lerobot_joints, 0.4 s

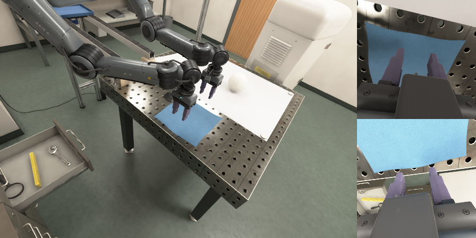R joints 30 -12 -13 67 -21 -100 -38, 565 -42 904, 0 0 -100, 97 -25 0, 45. L joints 38 -6 -13 56 39 -96 50, 621 174 904, 0 0 -100, 97 -25 0, 45. Torso joints 514. Base. Camera 701 -565 1425, -18 68 -72, 90 41 16
{"right_j1.pos": 29.8, "right_j2.pos": -11.6, "right_j3.pos": -12.7, "right_j4.pos": 67.5, "right_j5.pos": -21.2, "right_j6.pos": -99.7, "right_j7.pos": -37.6, "right_grip.pos": 47, "left_j1.pos": 38.4, "left_j2.pos": -5.5, "left_j3.pos": -13.1, "left_j4.pos": 56.3, "left_j5.pos": 39.3, "left_j6.pos": -95.9, "left_j7.pos": 50.0, "left_grip.pos": 48, "t1.pos": 513.8, "forward.pos": 0.0, "left.pos": 0.0, "turn_left.pos": 0.0}

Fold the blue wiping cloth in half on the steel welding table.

{"right_j1.pos": 31.2, "right_j2.pos": -9.2, "right_j3.pos": -16.6, "right_j4.pos": 54.8, "right_j5.pos": -19.5, "right_j6.pos": -87.1, "right_j7.pos": -36.8, "right_grip.pos": 47, "left_j1.pos": 40.1, "left_j2.pos": -9.5, "left_j3.pos": -3.1, "left_j4.pos": 41.2, "left_j5.pos": 32.8, "left_j6.pos": -80.3, "left_j7.pos": 51.5, "left_grip.pos": 48, "t1.pos": 513.8, "forward.pos": 0.0, "left.pos": 0.0, "turn_left.pos": 0.0}
